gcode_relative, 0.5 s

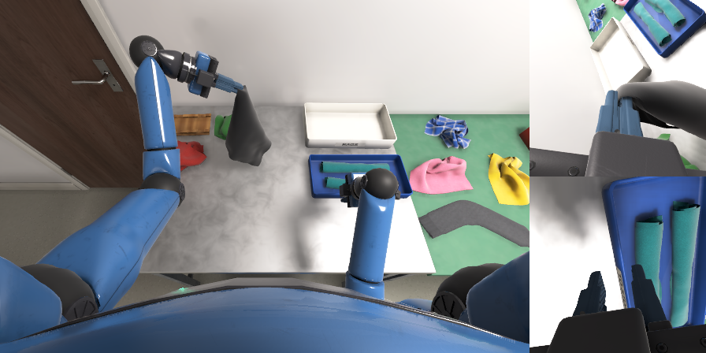R 429 -262 93, 34 1 -94, 94 2 34, 31. L 632 75 342, 11 -85 -51, -48 40 -78, 3. Base. Head 0 60. Camera 97 0 785, 50 0 -87, 0 -100 0

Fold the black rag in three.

T2 G91 G1 X0.8 Y2.4 Z-26.0 A-0.3 B-0.1 C-7.8 S0.0
